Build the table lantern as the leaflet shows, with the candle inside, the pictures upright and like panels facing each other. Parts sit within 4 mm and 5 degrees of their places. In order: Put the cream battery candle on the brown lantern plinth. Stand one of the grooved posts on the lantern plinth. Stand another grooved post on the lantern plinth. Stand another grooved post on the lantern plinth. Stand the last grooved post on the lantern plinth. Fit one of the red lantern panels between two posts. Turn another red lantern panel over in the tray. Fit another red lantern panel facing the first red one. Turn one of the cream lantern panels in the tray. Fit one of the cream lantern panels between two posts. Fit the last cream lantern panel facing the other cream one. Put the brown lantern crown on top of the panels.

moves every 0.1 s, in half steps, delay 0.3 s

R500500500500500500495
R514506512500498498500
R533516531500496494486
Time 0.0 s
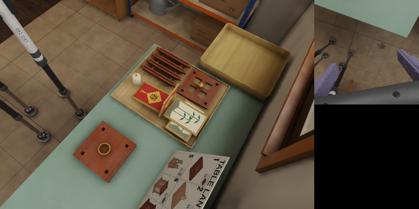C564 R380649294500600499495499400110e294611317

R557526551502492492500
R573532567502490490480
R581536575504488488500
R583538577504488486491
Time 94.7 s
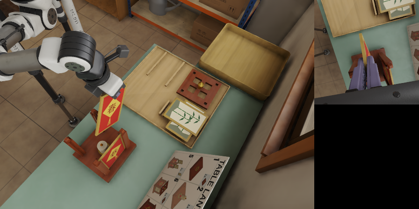C564 R473638328520597516580494440004e382617337

R415446469534496483500e462498509
R424460475530496487500e468502507
R438478481524496490500e478506504
R460496489514498494500e482506502
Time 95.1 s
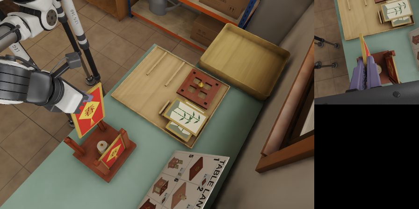C564 R457624318532587539581496441004e373619338

R480510496508498496500e484506504
R494510498
hold
R500502500
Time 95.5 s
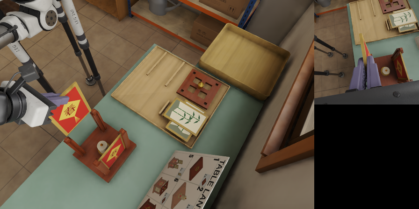C564 R446621315537577551582499442004e367620339

hold
R500502500
R500512500500502502500
R500524500
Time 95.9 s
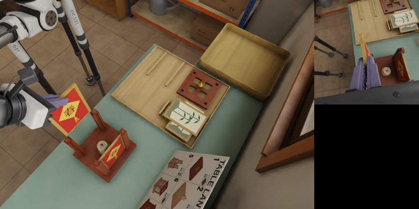C564 R445622315537577552582500443004e366620339

R500528500
R502522502e488502504
R500512502e492494504
hold
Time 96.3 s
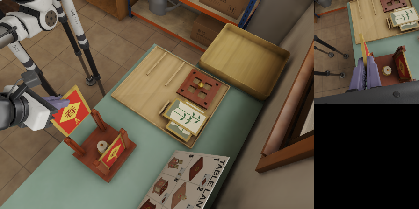C564 R445625315537577552582500442004e365622339

hold
hold
hold
R502506500
R502514498
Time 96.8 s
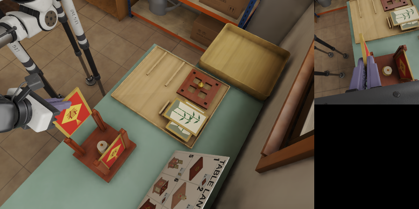C564 R445628315536577552582500442004e363622340

R500522498
R500528500
R500542502
R500560500
R500576498
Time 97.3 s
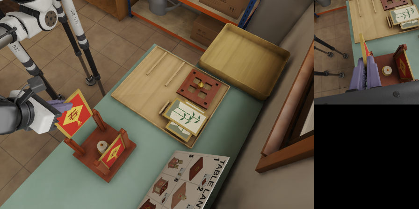C564 R446630315537577552582500442004e363623339

R500586500e478544500
R500590500e478544502
R500588500e484546500
R500580500e482544504
